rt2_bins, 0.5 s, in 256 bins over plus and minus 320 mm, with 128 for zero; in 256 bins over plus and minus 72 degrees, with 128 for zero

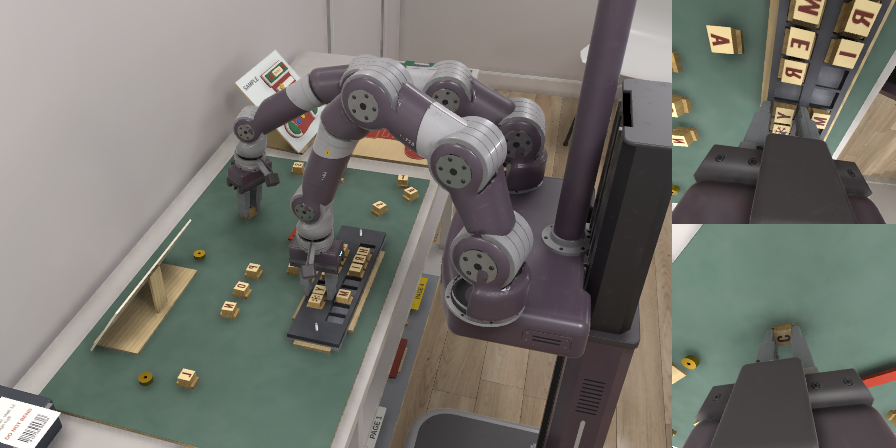R 636 -140 33, 12 1 -99, -40 -92 -6, 23. L 386 93 43, 0 -6 -100, -100 0 0, 39. Base. Camera 21 1082 991, 25 -76 -60, -95 -30 -2

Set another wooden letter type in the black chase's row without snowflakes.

0 127 128 141 128 128 131 204 129 128 139 128 128 134 150 128 128 128
